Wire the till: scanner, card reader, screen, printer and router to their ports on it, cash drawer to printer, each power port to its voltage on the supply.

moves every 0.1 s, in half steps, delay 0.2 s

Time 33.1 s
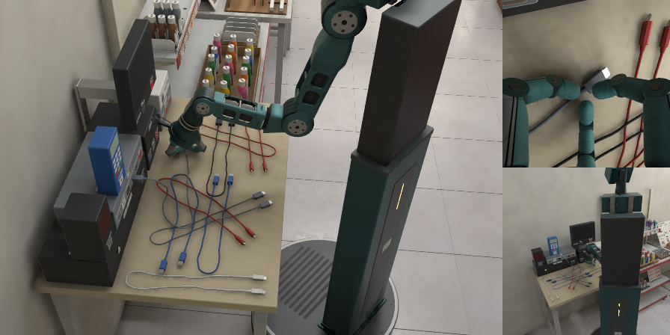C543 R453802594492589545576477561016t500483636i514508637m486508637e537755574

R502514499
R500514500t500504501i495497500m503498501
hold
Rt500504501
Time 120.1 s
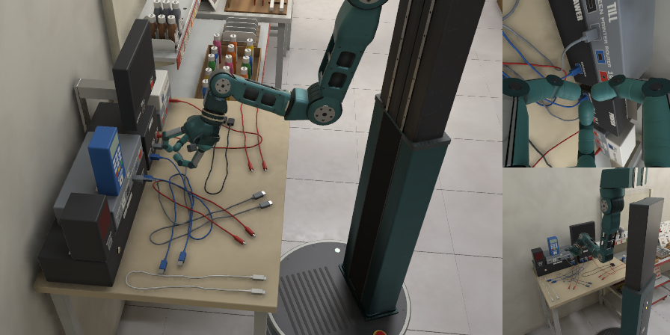C543 R453761539428569500451448570012t500485635i512507634m488507634e550726551

R569546414518426491500
R575548412516422491500
R580548410513420490500
R585546410511418489500
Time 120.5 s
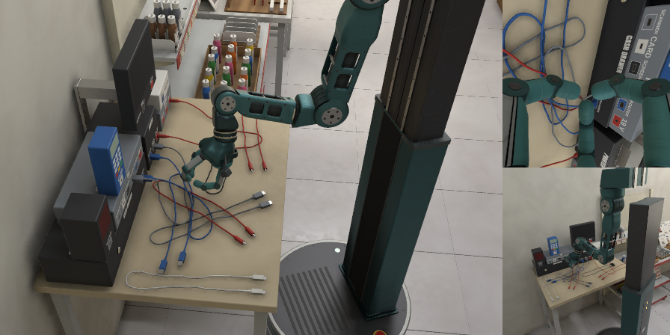C543 R466771521438575476422445530015t500483636i514508636m486508636e553726550

R589542410509416490500
R592540413506416489500
R595538415504418490500
R597536418504416490500
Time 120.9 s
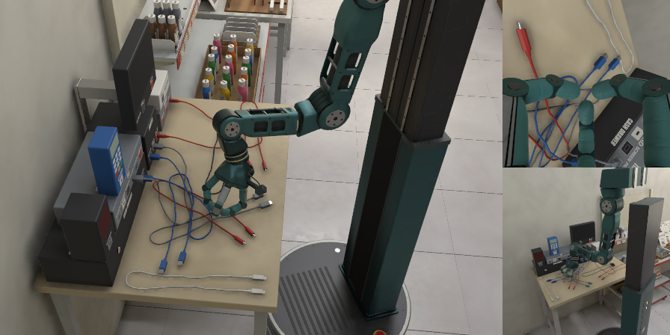C543 R485780502464581453417450477016t500483636i514508637m486508637e553726547

R600532421503416490500
R599528426503416490500
R600524432504418490500
R598518439505420491500
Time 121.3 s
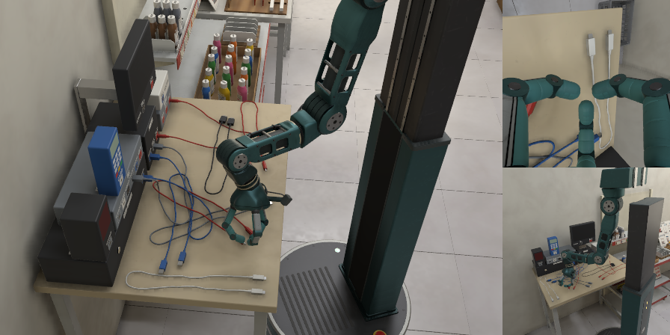C543 R506788485502583445441456432016t500483636i514508637m486508637e549725542

R597512446506422493500
R592508456508426493500
R585506466509432494500
R578504473509442496500
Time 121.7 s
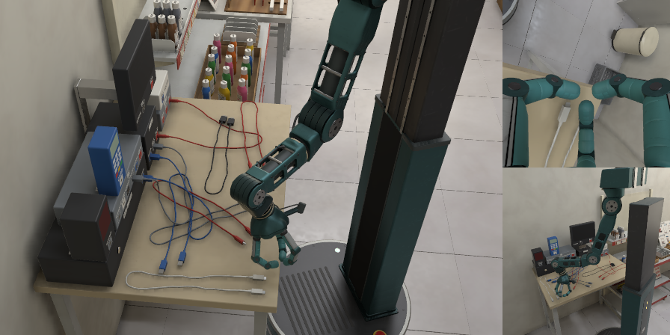C543 R527792473535584459486462409016t500483636i514508637m486508637e546722531

R571504482511452496500
R558500494514464497500
R543498500514474499500
R524498501509486501500
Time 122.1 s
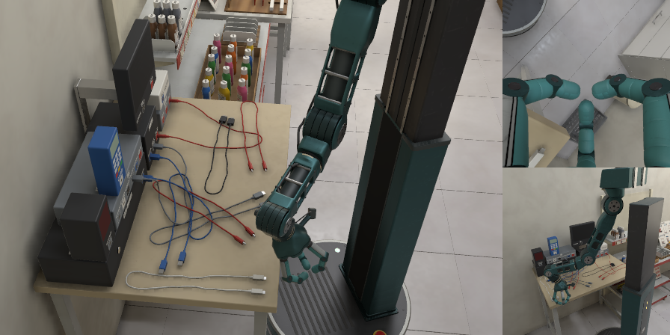C543 R543793468549585483521469407016t500483636i514508637m486508637e547719519

hold
hold
hold
B500500497
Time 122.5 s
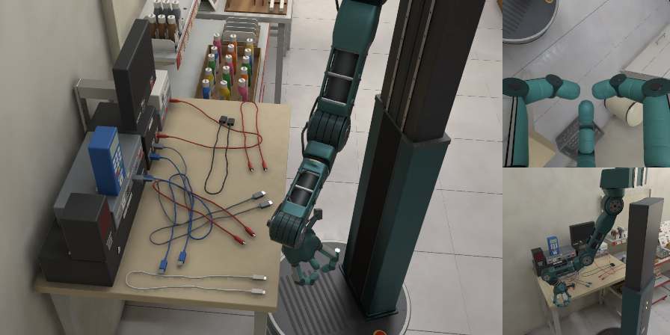C543 R547792469550586492530474408016t500483636i514508637m486508637e549717514

B500500489
B500500477
R499500503 B500500464
B500500452
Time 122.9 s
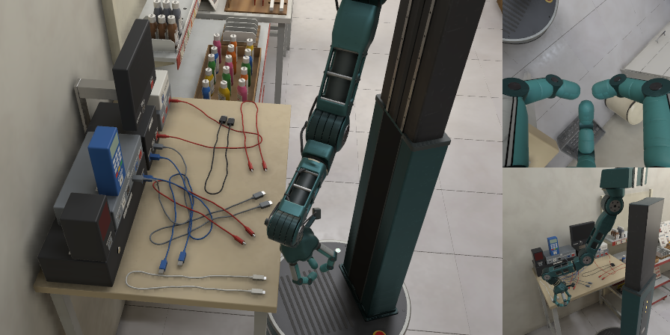C543 R546792469550586491528474408016t500483636i514508637m486508637e548717515

B500500442
R498500501 B500500433
B500500427
B500500422
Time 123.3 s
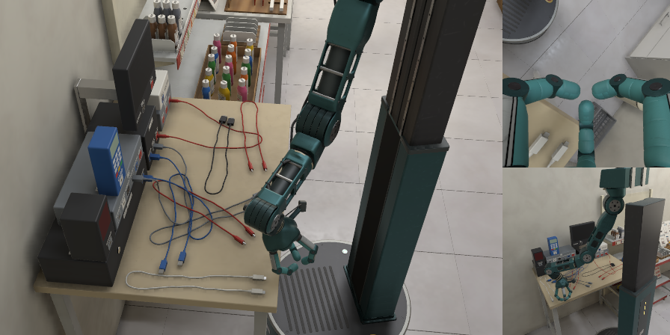C543 R534792476549586484514474404016t500483636i514508637m486508637e543717520

B500500419
B500500417
B500500419
B500500422
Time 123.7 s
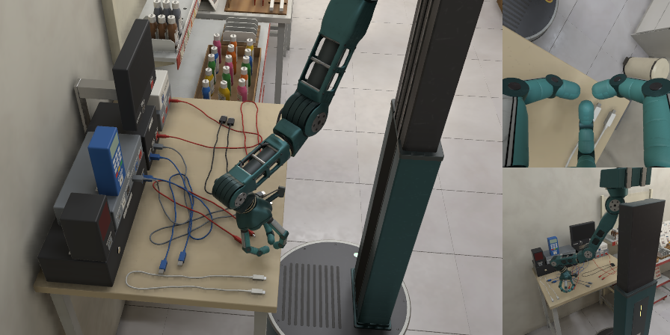C543 R517792490544586474493474404016t500483636i514508637m486508637e536717529

B500500427
B500500434
B500500442
B500500453
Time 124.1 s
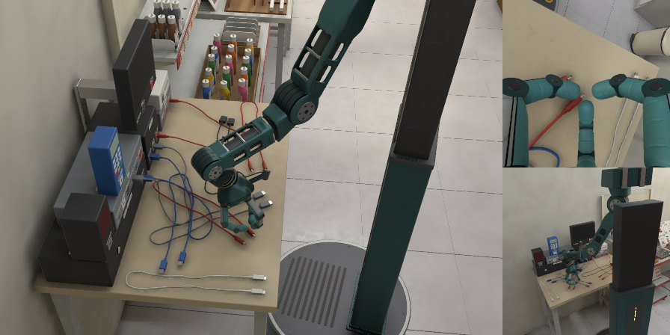C543 R504792506537586465472474408016t500483636i514508637m486508637e531717541

B500500464
B500500476
B500500488
R501500497
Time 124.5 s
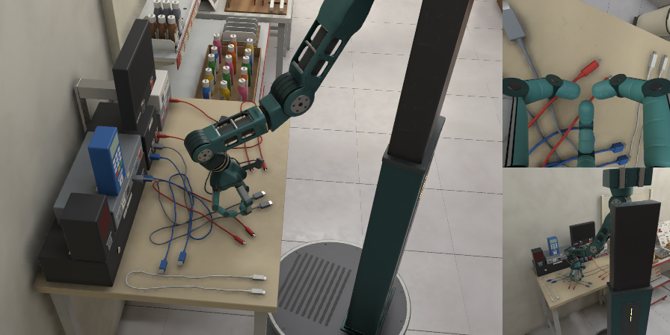C543 R498792517532586460460474412016t500483636i514508637m486508637e529717549

hold
hold
hold
hold
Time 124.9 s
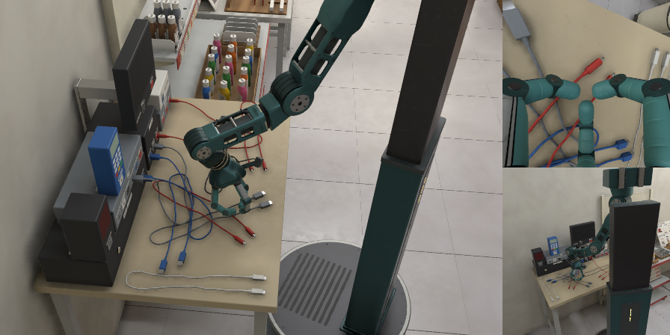C543 R497792518532586460459474413016t500483636i514508637m486508637e529717550

R512514487
R523530476
R523540476
R513538484500502500500
R505536491
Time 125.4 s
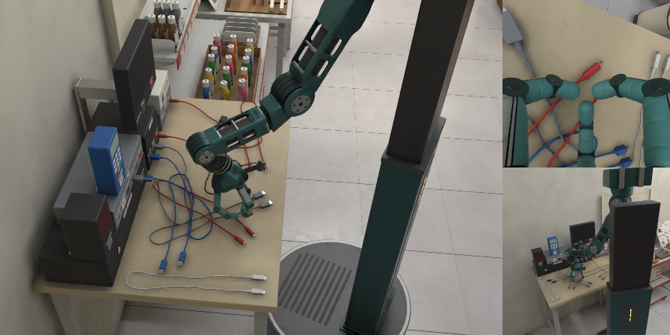C543 R500795515532586460459474412016t500483636i514508637m486508637e530717549

R502530499
R501522502
R501516502
Rt500503501i498499500m501499501
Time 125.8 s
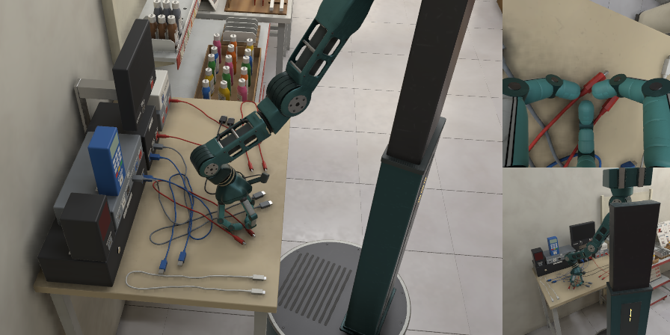C543 R501803513532586460458474413016t500483636i514508637m486508637e526714546

Rt500505501i499500500m503498501
hold
Rt500504500m504498500
Rt500502500i499500500m504498500
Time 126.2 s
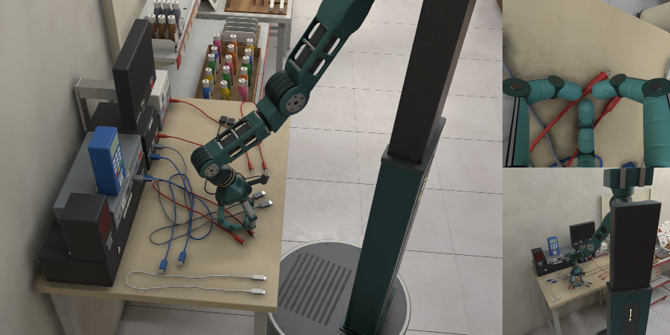C543 R501803513531586460459474413013t500486636i514508636m488507636e525713545

R507512501t500499500
Rm503498501
Rt500500501m499500500
Rt500503499i495497498m503498498
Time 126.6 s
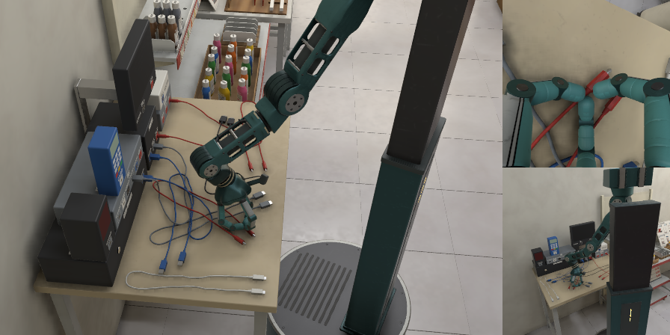C543 R501804513531586460459474413008t500489636i515509636m492504636e525713545

R507510501m503498497
R507508501
R505506502
R505504502
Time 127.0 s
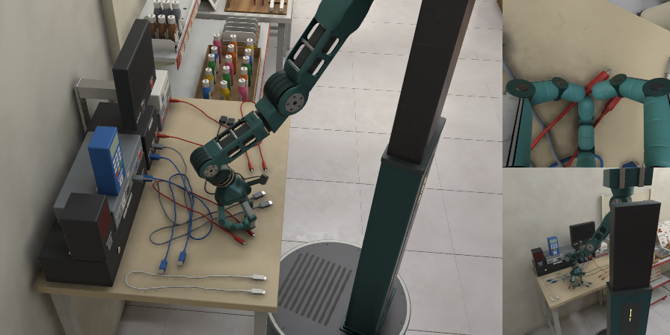C543 R501804513531586460459474413006t500489636i514508635m493504636e525713545

R505500502t500504498i498499499m505497497
R505494502
R504486500t500505497i498499498m506496495
R502478499499500498500t500506497i497498499m507496495
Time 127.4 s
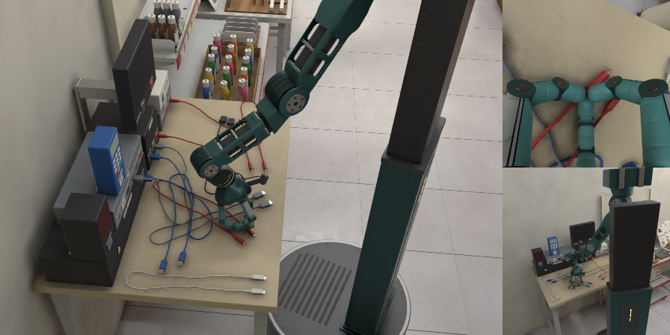C543 R501804513531586460459474413004t500490636i510506634m493504636e526714546

R502472499t500507496i497498498m508495494
R500470500i497498498m509495493
R501480502t500508495i496498497m510494492
R501492502t500509495
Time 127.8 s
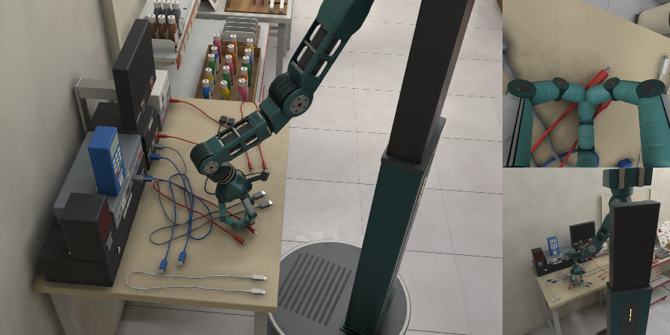C543 R501800513532586460458474413001t500490636i508505633m493504636e529716547

Rt500509494i495497497m511494491
Ri495497496m512493490
R498498501500502500500t500510493
R488492503497512503500i495497496
R477486507497528508500
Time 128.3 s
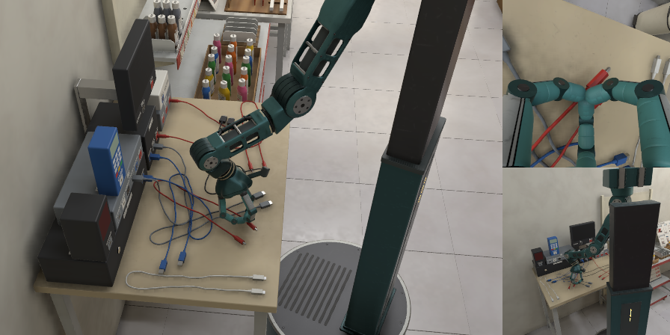C543 R502797513532586459458474413001t500490636i507504633m493504637e530717548

R465480514495544515500
R456476520494556517500
R449470529495564519500t500511493i494496495m513492489
R446466537496572521500t500510494i495497496m512493490
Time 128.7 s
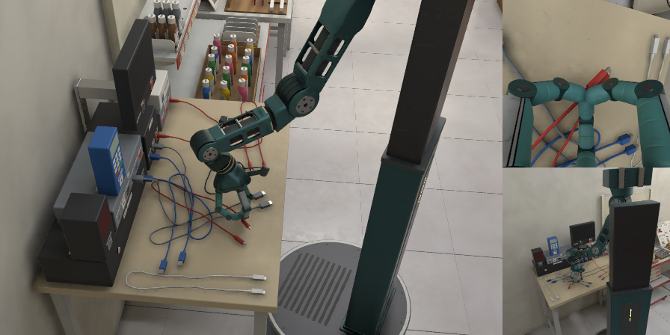C543 R497794514519586453445470422001t500490636i507504633m493504637e534719552

R445460546496578521500
R445456550495580519500t500510493i494497496
R444452555494582517500
R445452556493584516500
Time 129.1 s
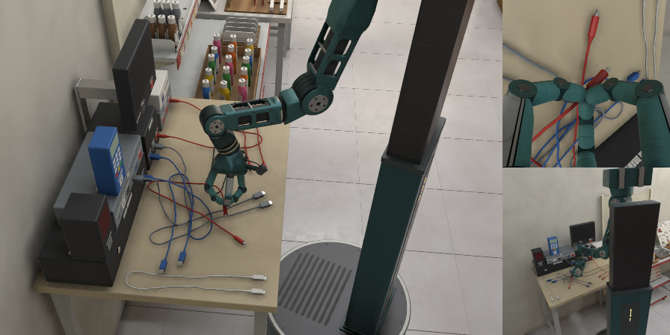C543 R485787521482585450420458458001t500490637i507504633m493504637e545724560

R446454558492584512500
R444458559488582509500
R441464558484582504500
R441472556481582501500
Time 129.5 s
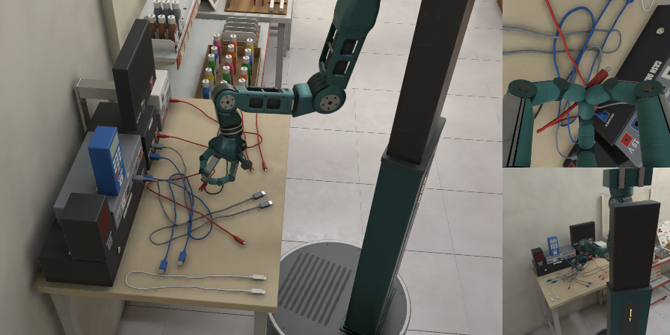C543 R473777534448579468415448510001t500490637i507504633m493504637e553726564

R438482551478580498500
R438492544476574494500
R439504535477566490500
R441512524478556487500
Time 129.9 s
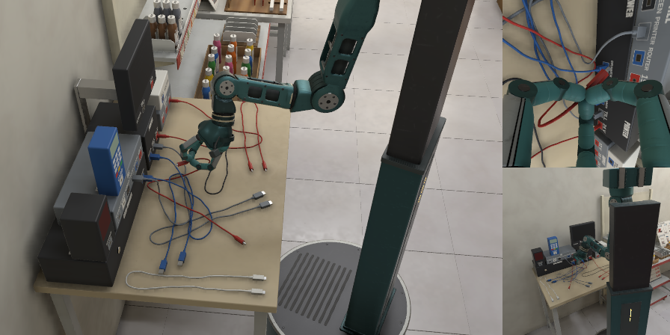C543 R460771546435576493437452561000t500490637i507504633m493504637e552726565

R445518513480544487500t500511492i493496494m514492488
R449516507485534489500t500513491i491495492m516491486
R455510505491518493500t500515489i489494490m518490483
R461504505497506499500t500517487i487492487m520488480
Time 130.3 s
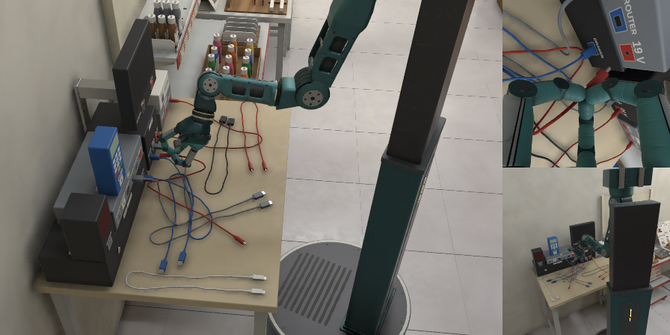C543 R448773552442581506465468588000t500490637i507504633m493504637e541723565

R475500503t500514490i490494491m516491485
Rt500510493i494497495m513493489
hold
hold
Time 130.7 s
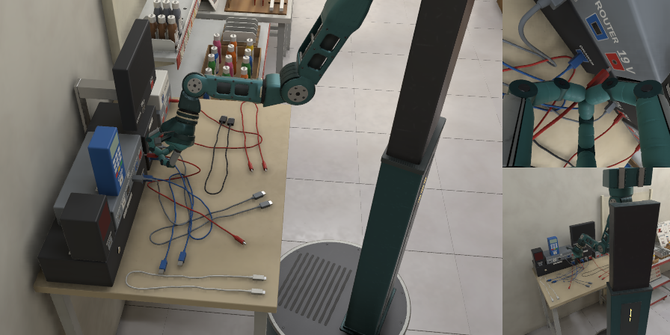C543 R440775553445583508472472592000t500491637i507504633m493504637e533720565

R496502500499502498500
R492502501500502496500
R489502500
R492502501
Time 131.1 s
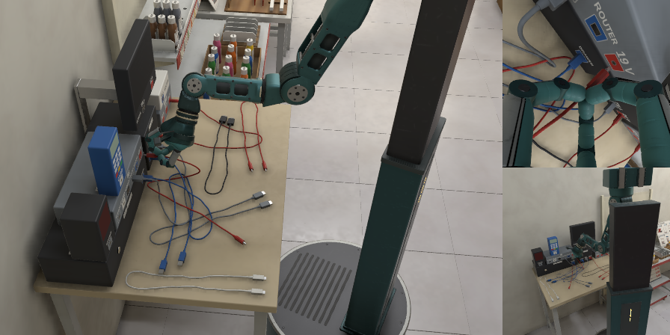C543 R440775553445583508472473592000t500491637i507504633m493504637e533720565

R494500500
R494498500
R494498500
R494498500
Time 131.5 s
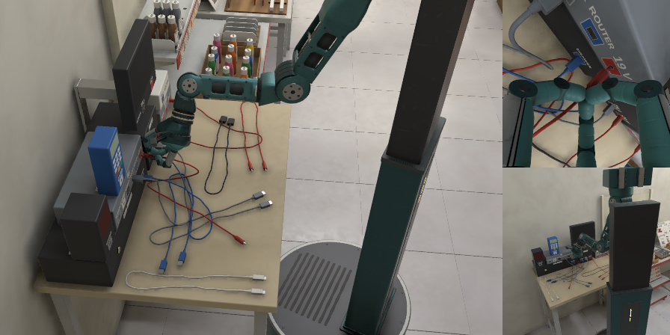C543 R438775553446584509472473592000t500491637i507504633m493504637e530719565

Rt500512492i493496494m514492488
Rt500513491i491495492m516491486
Rt500515489i488493490m518489483
Rt500517487i486492487m520488480
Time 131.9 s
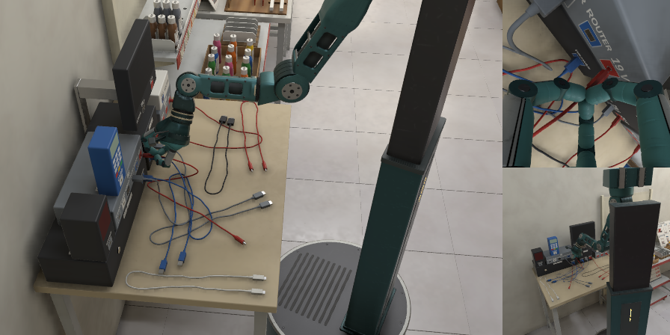C543 R438775553447584509472473592000t500491637i507504633m493504637e529719565

Rt500519485i484491484m523487476
R496500501500498506500t500520483i483490482m524486474
R496500501501496514500
R496500501501496519500
R496498501502496521500
R496498501502496521500t500520484
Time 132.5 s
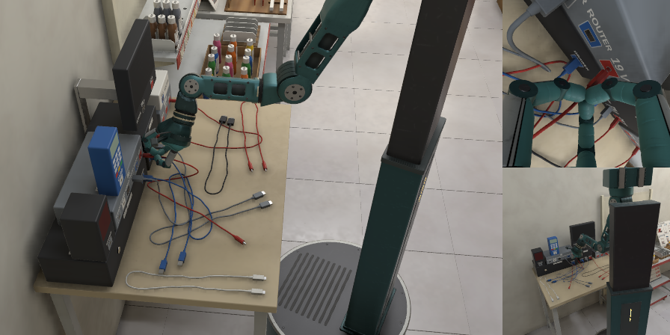C543 R438775553442581508472471591000t500491637i507504634m493504637e531719565

R496498501501494519500
R496498501501494519500
R494498502501494519500
R492498501
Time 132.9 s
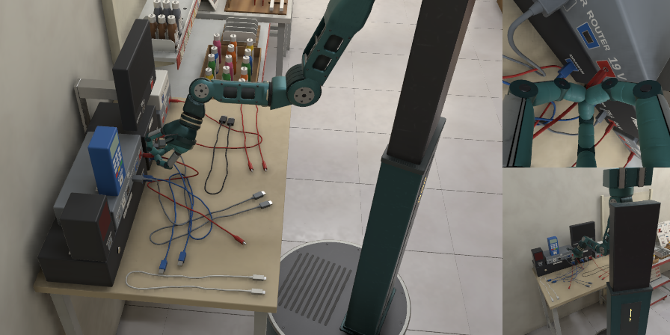C543 R437775553431572507473466590000t500491637i507504634m493504637e537722566

R489498500500500506500
R486498501
R479496502
R475494503
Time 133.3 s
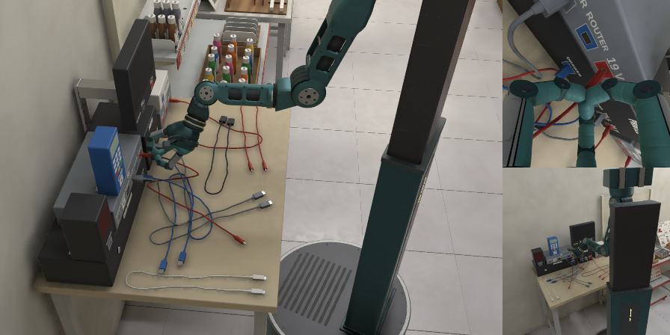C543 R437775553427568506474464589000t500491637i507504634m493504637e540723566

R474494504
R472494505
R469492504
R467492504
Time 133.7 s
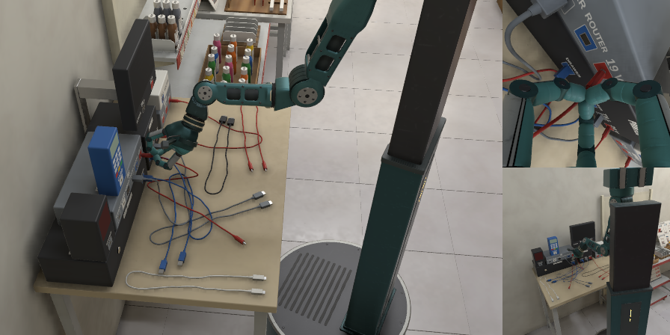C543 R437775553427568506473464589000t500491636i506504634m493504637e539722566

R467494504
hold
R475494503
R484496502
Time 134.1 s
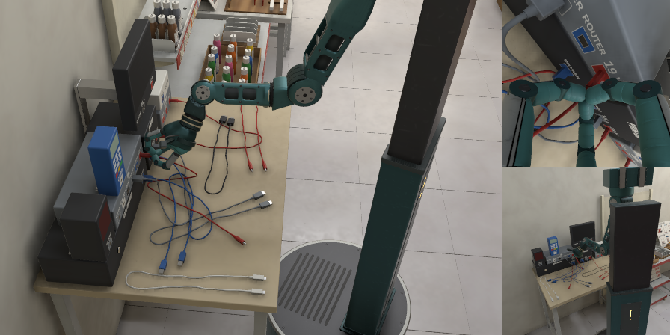C543 R435775553427568506473464589000t500491636i506504633m493504637e537722566

R494498500
R498498501
R502500499
hold
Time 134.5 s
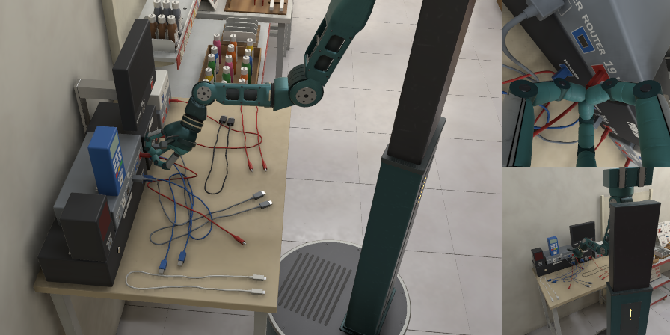C543 R436775553426567506474464590000t500491637i506504634m493504637e538722566

R500500500
Rt500517487i486492486m521488479
Rt500515489i488493489m519489483
hold
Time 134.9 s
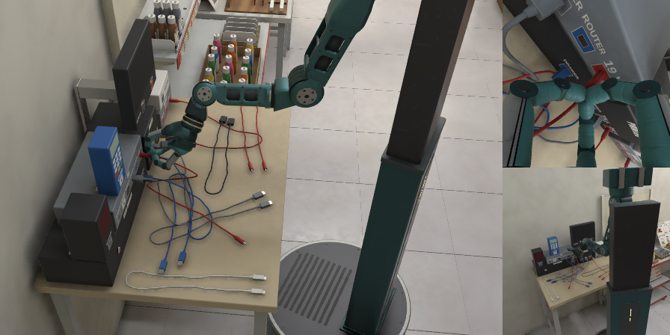C543 R436775553426567506474464589000t500491637i507504634m493504637e539723566

hold
Rt500513490i490494490m516490484
Rt500504495i497498496m507496492
R502500499t500494499i506503501m495503498
Rt500491499i509505502m491505499
Rt500491500m490506500
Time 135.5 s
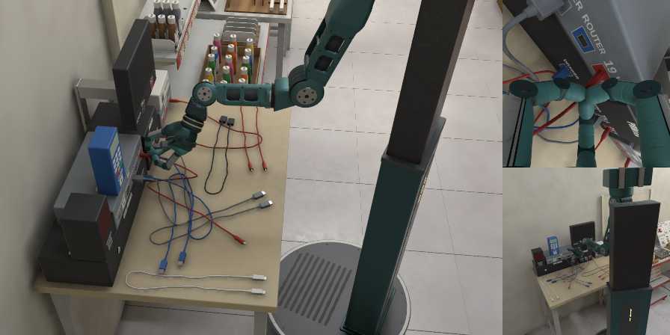C543 R436775554426567506474464589001t500490637i507504634m493504637e539723566

Rm493504501
Rt500499501m498501501
hold
hold
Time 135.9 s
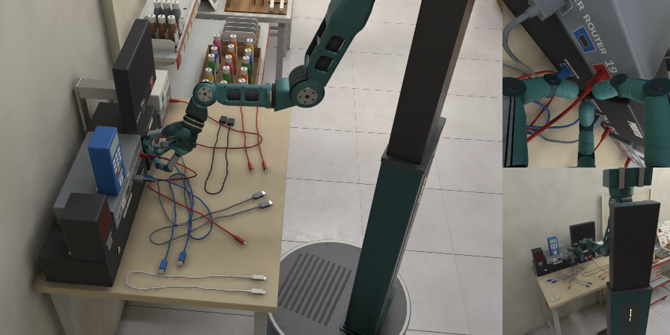C543 R436775553426567506474464589020t500481636i515509636m484509636e540723566

hold
R503498501
R504498500
R506496500
R508492499
R514482499
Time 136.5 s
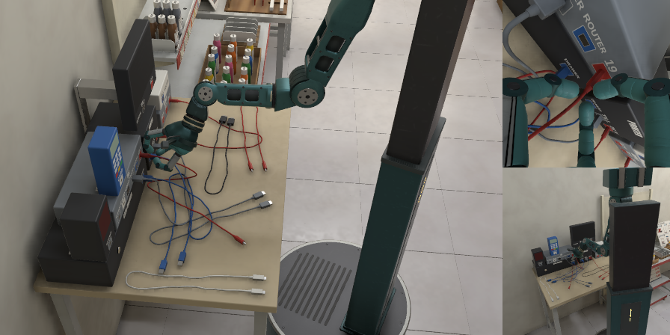C543 R436774553426567506474464589019t500482637i515509636m484509637e540723566

R523472499
R536466488499496496500t500501499i499500500m501499499
R548466468494494491500
R558472446490488485500m501499500
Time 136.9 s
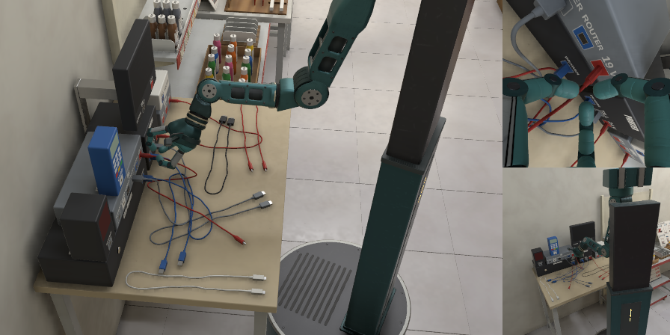C543 R439771553426567506474464589019t500482637i515509636m484509637e543724566

R567482430487484477500t500501500
R576494416485478469500
R582502404485474463500
R591506399486470460500
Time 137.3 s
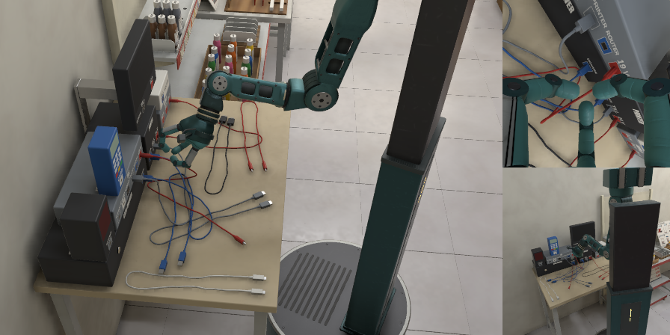C543 R451766543433574496464472589017t500483636i515509636m485508636e549725565

R596508395489466457500
R599510393492462454500
R600512395494460453500
R603512396497460454500
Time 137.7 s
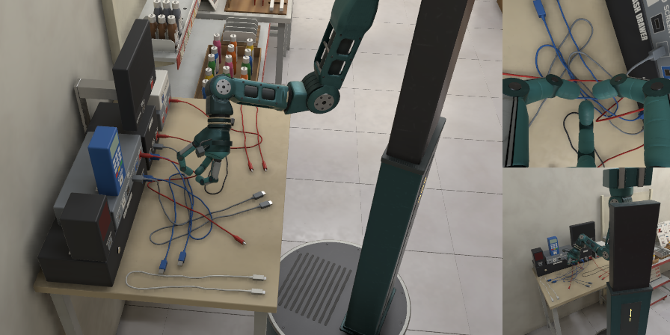C543 R470767522458588478442493581017t500483636i515509636m486508637e548725562

R607510397501458454500
R608506399503458458500
R609504402503458460500
R613502405505460464500
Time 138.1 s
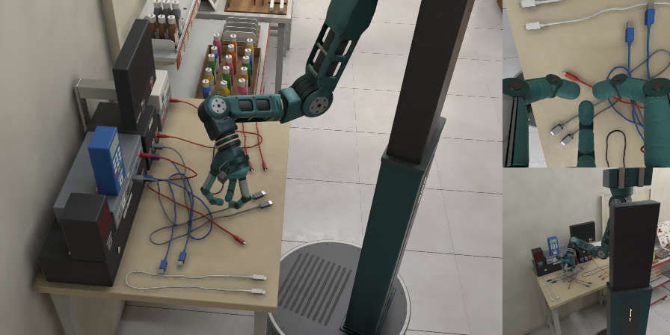C543 R492769500495595470423516562017t500483636i515509636m486508637e541723555

R611500410506462467500
R604496422507464474500
R595494432506468478500
R584492445506474483500
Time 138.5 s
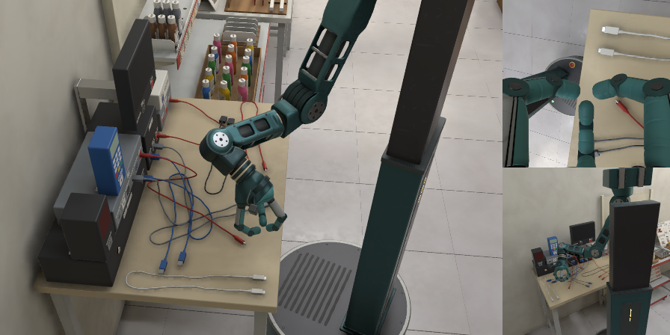C543 R515770481527593477415535539017t500483636i515509636m486508637e536718542

R567492458504478488500
R546492475501484491500
R522496489500492496500
hold
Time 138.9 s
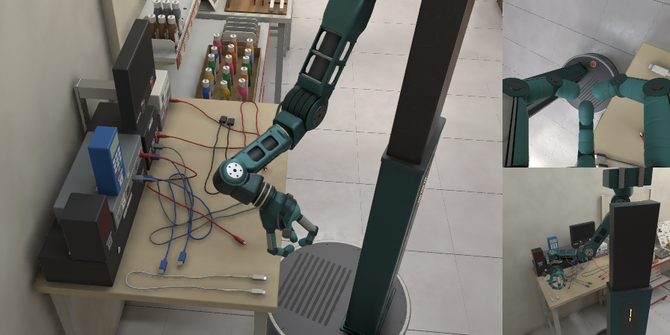C543 R533768470542590488413544524017t500483636i515509636m486508637e536713530

R498500501
hold
hold
B500500499
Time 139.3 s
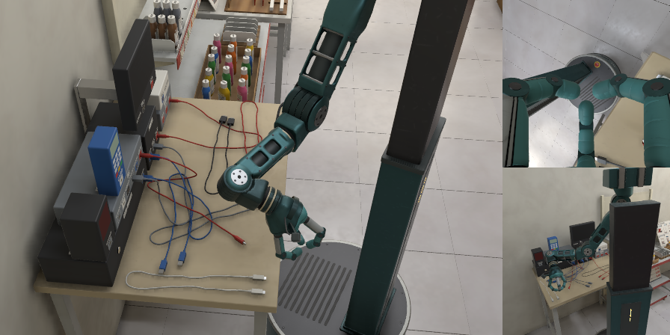C543 R536768468544589490413545521017t500483636i515509636m486508637e536712528

B501500492
B503500478
B506500462
R497500503 B508500448
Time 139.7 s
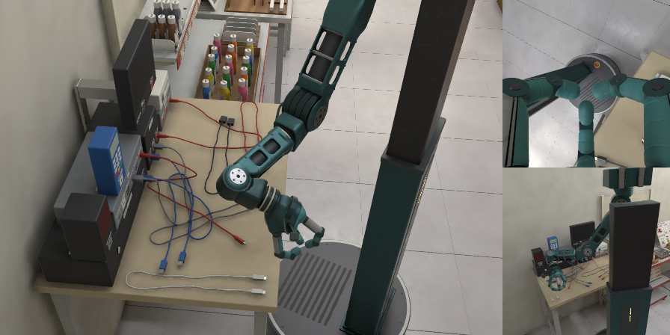C543 R535768469544589489414545522017t500483636i515509636m486508637e535712528

B510499437
R497498503 B511499428
B512499424
B512499425
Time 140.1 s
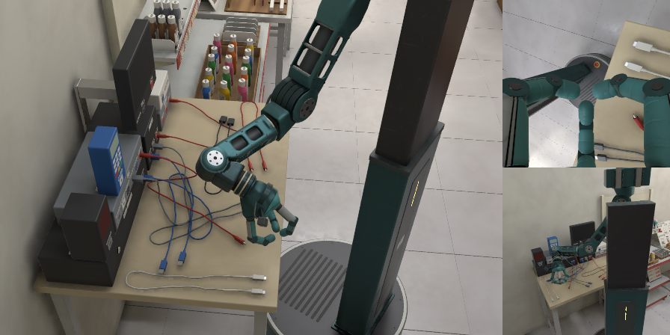C543 R518768480542589482418545535017t500483636i515509636m486508637e529712537

B512499427
B510499433
B509499443
B507500456
